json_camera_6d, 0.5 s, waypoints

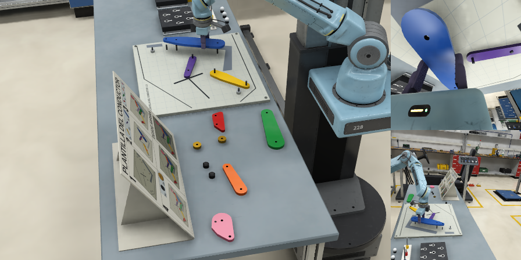R 31 -318 1953, 5 77 64, -21 63 -75, 55. Base. Camera 1061, -5 -77 -64
{"arm": {"position": [0.031, -0.318, 1.953], "rotation": [0.976, 0.098, -0.195, -0.212, 0.631, -0.746], "gripper": 0.055}, "base": [0.000, 0.000, 0.000]}

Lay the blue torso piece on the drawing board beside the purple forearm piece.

{"arm": {"position": [0.031, -0.310, 1.958], "rotation": [0.975, 0.089, -0.202, -0.212, 0.635, -0.743], "gripper": 0.045}, "base": [0.000, 0.000, 0.000]}
